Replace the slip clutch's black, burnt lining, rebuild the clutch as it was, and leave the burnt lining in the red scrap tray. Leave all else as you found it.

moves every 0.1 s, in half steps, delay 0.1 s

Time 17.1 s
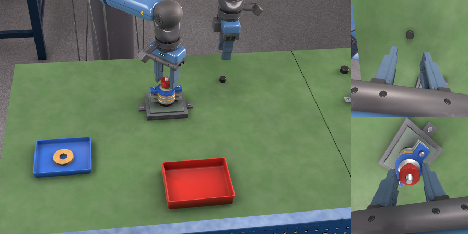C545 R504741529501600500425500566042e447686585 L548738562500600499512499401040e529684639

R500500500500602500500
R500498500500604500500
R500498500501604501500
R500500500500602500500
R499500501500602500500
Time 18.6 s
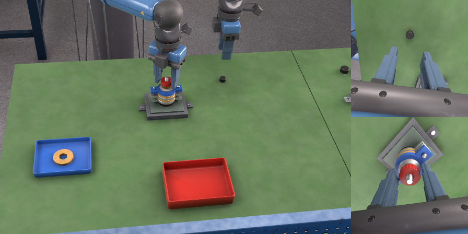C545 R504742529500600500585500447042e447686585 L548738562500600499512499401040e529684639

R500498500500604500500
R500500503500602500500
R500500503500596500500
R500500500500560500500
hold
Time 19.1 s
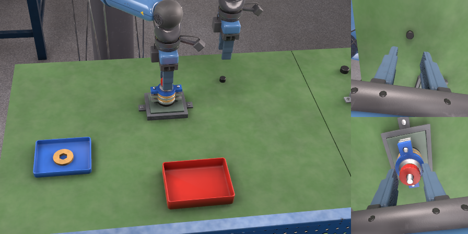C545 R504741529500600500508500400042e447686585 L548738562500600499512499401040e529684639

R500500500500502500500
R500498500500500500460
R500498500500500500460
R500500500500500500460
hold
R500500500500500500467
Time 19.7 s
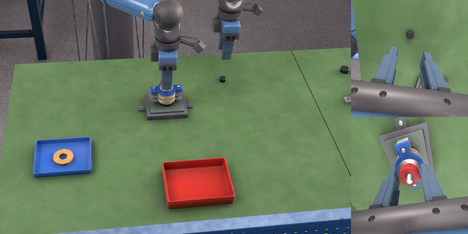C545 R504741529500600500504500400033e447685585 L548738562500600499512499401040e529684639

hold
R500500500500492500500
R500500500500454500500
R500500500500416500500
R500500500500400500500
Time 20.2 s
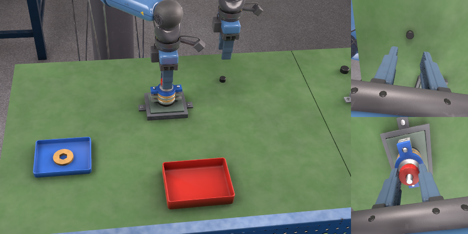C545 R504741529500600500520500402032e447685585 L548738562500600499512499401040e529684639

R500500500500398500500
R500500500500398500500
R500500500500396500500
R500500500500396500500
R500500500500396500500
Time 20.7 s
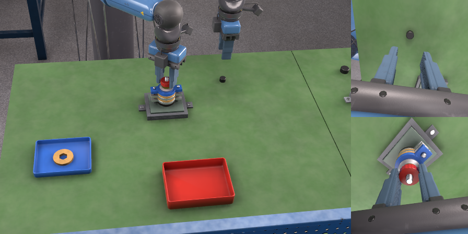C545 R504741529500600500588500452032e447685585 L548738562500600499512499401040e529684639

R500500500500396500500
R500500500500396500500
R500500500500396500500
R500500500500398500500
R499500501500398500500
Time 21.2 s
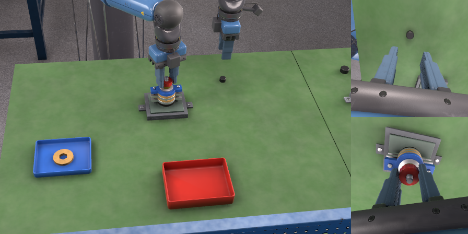C545 R504741529500600500582500557032e447685585 L548738562500600499512499401040e529684639

R499500501500396500500
R500500500500396500500
R500500500500398500500
R500500500499398499500
R500500500500396500500
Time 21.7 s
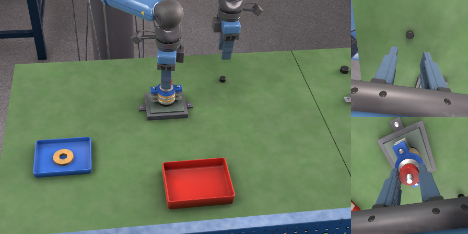C545 R504741529500600500507500600032e447685585 L548738562500600499512499401040e529684639

R500500500500396500500
R500500500499396499500
R500500500500396500500
R500500500500396500500
R500500500500398500500
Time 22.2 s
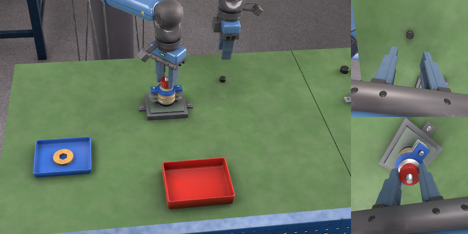C545 R504741529500600500414500552032e447685585 L548738562500600499512499401040e529684639

R500500500500396500500
R500500500500396500500
R500500500500404500510
R500500500500442500500
R500500500500480500500
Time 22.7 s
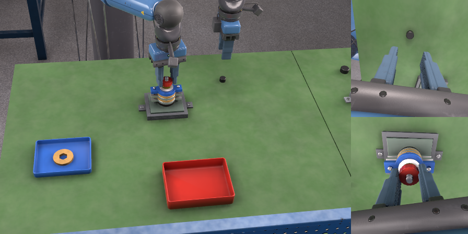C545 R504741529500600500409500459032e447685585 L548738562500600499512499401040e529684639

hold
hold
hold
hold
hold
R500498500500544500500
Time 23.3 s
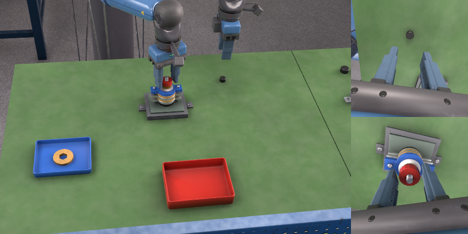C545 R504741529500600500413500451042e447685585 L548738562500600499512499401040e529684639

R500498500500588500500
R500500500500602500500
R499500501500604500500
R500500500500604500500
R500500500500604500500
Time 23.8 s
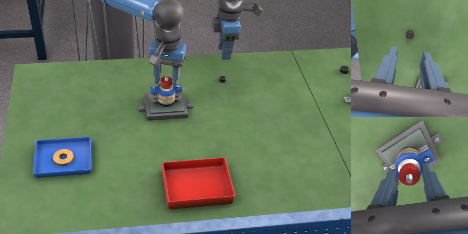C545 R504741529500600500402500522042e447685585 L548738562500600499512499401040e529684639

R500500500500602500500
R500498500500602500500
R500498500500604500500
R500500500500604500500
R499500501500604500500
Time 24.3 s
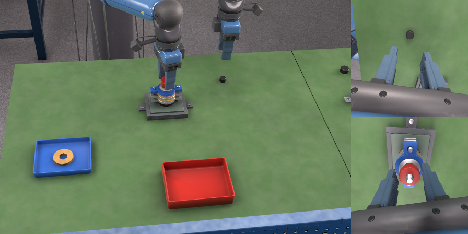C545 R504741529500600500475500597042e447685585 L548738562500600499512499401040e529684639

R499500501500602500500
R500500500500602500500
R500500500500604500500
R500498500500604500500
R500498500500604500500
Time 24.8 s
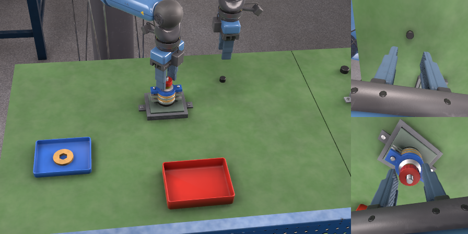C545 R504741529500600500568500574042e447685585 L548738562500600499512499401040e529684639

R500500500500602500500
R500500500500602500500
R500500500500604500500
R500500500500604500500
R500500500500604500500
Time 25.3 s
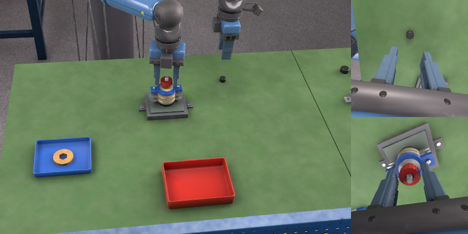C545 R504741529500600500599500483042e447685585 L548738562500600499512499401040e529684639

R500498500500602500500
R500498500499602499500
R500500500499604499500
R500500503500604500500
R500500503500596500500
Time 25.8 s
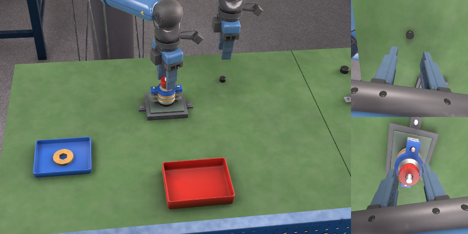C545 R504741529500600500539500408042e447686585 L548738562500600499512499401040e529684639

R500500500500558500500
hold
R500498500500502500500
R500498500500500500460
R500500500500500500460
R500500500500500500460
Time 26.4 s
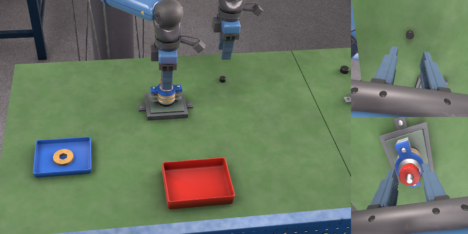C545 R504741529500600500504500400042e447686585 L548738562500600499512499401040e529684639

R500500500500500500463
hold
hold
R500500500500492500500
R500498500500456500500
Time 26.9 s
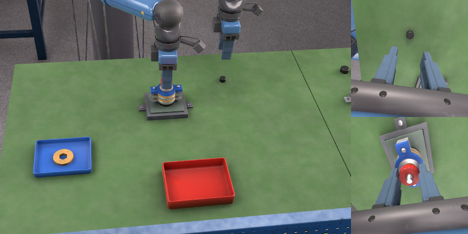C545 R504741529500600500505500400032e447685585 L548738562500600499512499401040e529684639

R500498500500416500500
R500498500500400500500
R500498500500398500500
R500498500500398500500
R500498500500396500500
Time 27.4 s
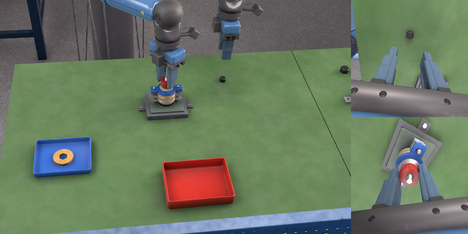C545 R504741529500600500577500436032e447686585 L548738562500600499512499401040e529684639

R500498500500396500500
R500498500500396500500
R500498500500396500500
R500498500500398500500
R500498500500398500500
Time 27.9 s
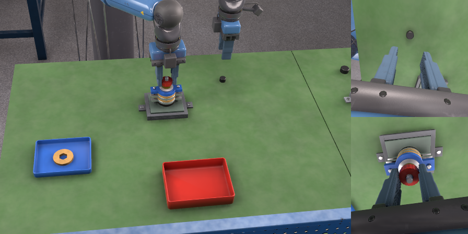C545 R504741529500600500595500530032e447685585 L548738562500600499512499401040e529684639

R500498500500396500500
R500498500500396500500
R500498500500396500500
R500498500500396500500
R500498500500398500500
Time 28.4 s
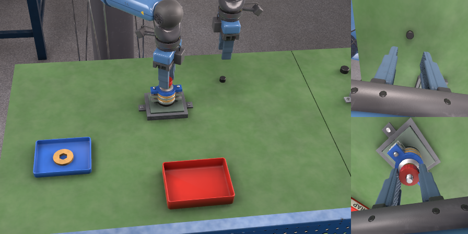C545 R504741529500600500527500596032e447685585 L548738562500600499512499401040e529684639

R500498500500398500500
R500498500500396500500
R500498500500396500500
R500498500500396500500
R500498500500396500500
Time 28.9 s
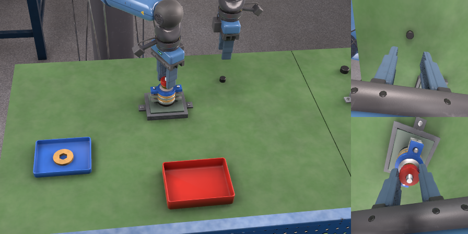C545 R504741529500600500434500575032e447685585 L548738562500600499512499401040e529684639

R500498500500396500500
R500498500500398500500
R500498500500398500500
R500498500500396500500
R500498500500404500510
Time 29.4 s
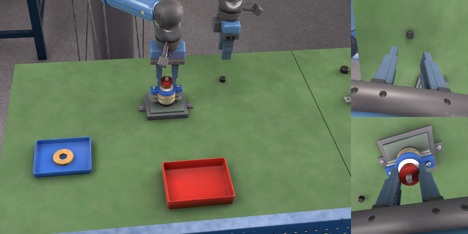C545 R504741529500600500401500485032e447685585 L548738562500600499512499401040e529684639

R500500500500440500500
hold
hold
hold
hold
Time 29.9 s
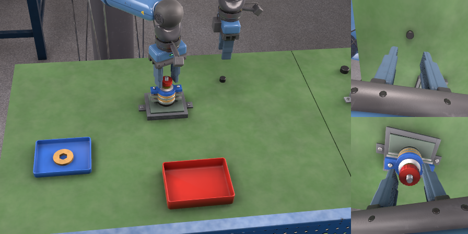C545 R504741529500600500413500451042e447685585 L548738562500600499512499401040e529684639

hold
R499498501
hold
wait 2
R500500500500544500500
R500500500500588500500
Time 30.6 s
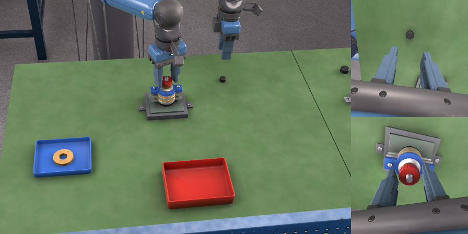C545 R504741529500600500413500451042e447685585 L548738562500600499512499401040e529684639

R500500500500602500500
R500500500500602500500
R500498500500604500500
R500498500500604500500
R500500500500604500500
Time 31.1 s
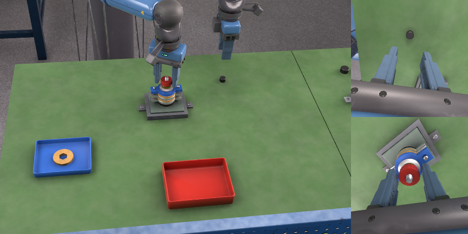C545 R504741529500600500409500541042e447685585 L548738562500600499512499401040e529684639

R500500500500602500500
R500500500500602500500
R500500500500604500500
R499500501500604500500
R499498501500604500500
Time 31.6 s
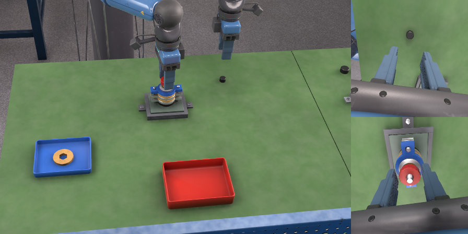C545 R504741529500600500484500599042e447685585 L548738562500600499512499401040e529684639

R500498500500602500500
R500500500500602500500
R500500500500604500500
R500500500500604500500
R500500500500604500500
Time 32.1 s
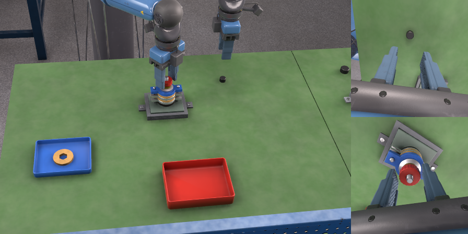C545 R504741529500600500574500567042e447686585 L548738562500600499512499401040e529684639

R501500501500602500500
R501498501500602500500
R500498500500604500500
R500500500500604500500
R500500500500604500500
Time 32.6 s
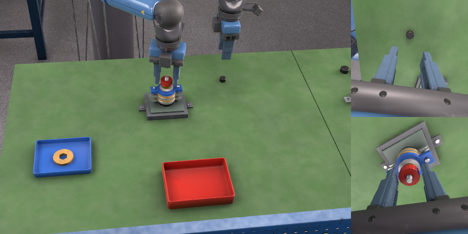C545 R504741529500600500596500474042e447685585 L548738562500600499512499401040e529684639

R500500500499602499500
R500500500499602499500
R499498501500604500500
R499498501501598499500
R500500500500560500500
